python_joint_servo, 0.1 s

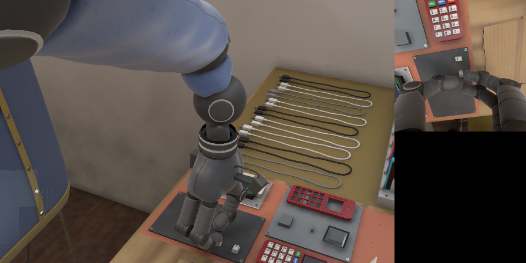R joints 125 12 -110 125 -60 22 -51, 529 84 19, 0 1 -100, -29 -96 0, 8, tips 0 -16 159, 15 15 160, -15 14 160. Torso joints 483. Camera 709 -463 573, -31 80 -52, 93 37 1
arm.servo_j([2.188, 0.211, -1.913, 2.174, -1.055, 0.386, -0.887])
arm.gripper.move(0.008)
arm.move_thumb(0.000, -0.016, 0.159)
arm.move_index(0.015, 0.015, 0.160)
arm.move_middle(-0.015, 0.014, 0.160)
torso.move(0.483)

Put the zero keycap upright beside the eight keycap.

arm.servo_j([2.190, 0.208, -1.916, 2.178, -1.057, 0.376, -0.903])
